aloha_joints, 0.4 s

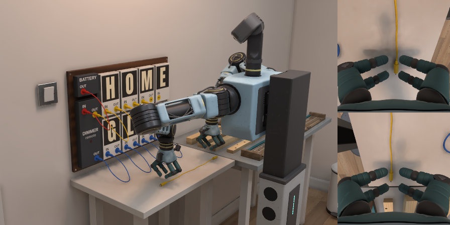R joints 107 31 -130 132 78 -57 100, 304 -101 56, 1 1 -100, 100 0 1, 18, tips 19 -17 109, 19 17 109, -19 17 109, -19 -17 109. L joints 82 69 -115 134 64 -69 70, 309 228 24, 0 0 -100, -100 1 0, 18, tips 19 17 109, 19 -17 109, -19 -17 109, -19 17 109. Torso joints 704. Base. Camera -667 1423 741, 61 -75 -27, -78 -63 1
[1.428, 1.210, -2.007, 2.341, 1.116, -1.207, 1.214, 0.16, 0.019, 0.017, 0.109, 0.019, -0.017, 0.109, -0.019, -0.017, 0.109, -0.019, 0.017, 0.109, 1.861, 0.539, -2.271, 2.303, 1.367, -0.990, 1.740, 0.16, 0.019, -0.017, 0.109, 0.019, 0.017, 0.109, -0.019, 0.017, 0.109, -0.019, -0.017, 0.109, 0.704, 0.000, 0.000, 0.000]

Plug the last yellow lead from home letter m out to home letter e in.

[1.429, 1.209, -2.007, 2.341, 1.117, -1.207, 1.213, 0.16, 0.019, 0.017, 0.109, 0.019, -0.017, 0.109, -0.019, -0.017, 0.109, -0.019, 0.017, 0.109, 1.712, 0.584, -2.251, 2.270, 1.251, -1.039, 1.793, 0.17, 0.019, -0.018, 0.109, 0.019, 0.017, 0.109, -0.019, 0.017, 0.109, -0.019, -0.017, 0.109, 0.704, 0.000, 0.000, 0.000]
